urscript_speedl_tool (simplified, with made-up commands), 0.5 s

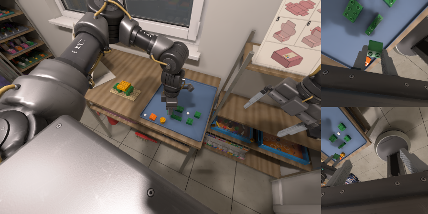R 325 339 218, -21 98 6, 64 18 -75, 110. L 48 520 385, 1 100 0, -1 0 -100, 30. Camera 625, 0 79 61, 100 0 0

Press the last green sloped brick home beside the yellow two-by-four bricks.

right: speedl(in_tool([0.000, 0.000, 0.000, 0.00, 0.00, 0.00]), a=5)
right: rq_move(0)
left: speedl(in_tool([-0.172, -0.152, -0.026, 0.00, 0.00, -1.31]), a=5)
left: rq_move(252)
